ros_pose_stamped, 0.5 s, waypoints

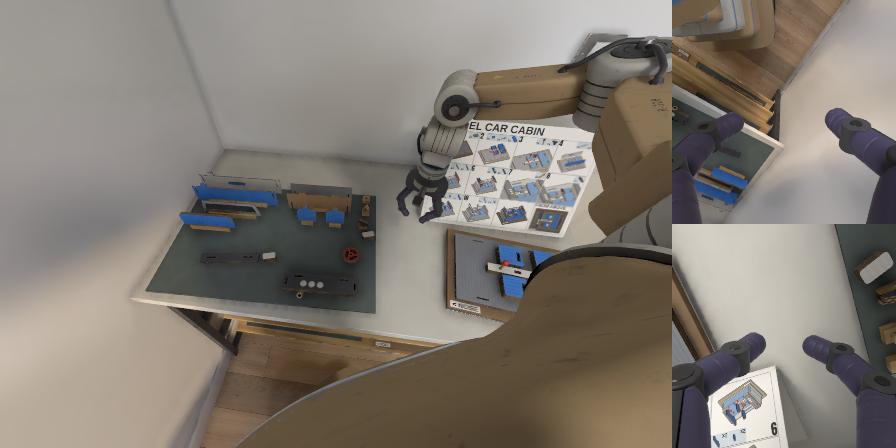R 356 -444 124, 1 -1 -100, 89 46 1, 27, tips 0 -22 146, 0 22 147. L 182 300 502, 0 0 -100, 4 100 0, 60, tips 0 39 146, 0 -38 146. Base. Head -31 52. Camera 85 -37 649, 53 -33 -79, -52 -85 0
right_pose: {position: {x: 0.3558, y: -0.4437, z: 0.1244}, orientation: {x: 0.517, y: 0.856, z: 0.000, w: 0.005}}
right_gripper: {position: 0.0267}
right_thumb: {thumb_x: 0.0000, thumb_y: -0.0217, thumb_z: 0.1465}
right_index: {index_x: 0.0000, index_y: 0.0216, index_z: 0.1469}
left_pose: {position: {x: 0.1822, y: 0.3000, z: 0.5023}, orientation: {x: 0.021, y: 1.000, z: 0.002, w: 0.001}}
left_gripper: {position: 0.0597}
left_thumb: {thumb_x: 0.0000, thumb_y: 0.0386, thumb_z: 0.1458}
left_index: {index_x: 0.0000, index_y: -0.0378, index_z: 0.1464}
base: {forward: 0.0000, left: 0.0000, turn_left: 0.000}
head: {pan: -0.549, tilt: 0.900}

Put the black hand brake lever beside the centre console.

right_pose: {position: {x: 0.3520, y: -0.4461, z: 0.1244}, orientation: {x: 0.518, y: 0.856, z: 0.002, w: 0.006}}
right_thumb: {thumb_x: 0.0000, thumb_y: -0.0222, thumb_z: 0.1465}
right_index: {index_x: 0.0000, index_y: 0.0229, index_z: 0.1469}
left_pose: {position: {x: 0.1791, y: 0.2949, z: 0.5043}, orientation: {x: 0.021, y: 1.000, z: 0.003, w: 0.001}}
left_gripper: {position: 0.0602}
left_thumb: {thumb_x: 0.0000, thumb_y: 0.0388, thumb_z: 0.1459}
left_index: {index_x: 0.0000, index_y: -0.0381, index_z: 0.1464}
base: {forward: 0.0042, left: 0.0037, turn_left: 0.012}
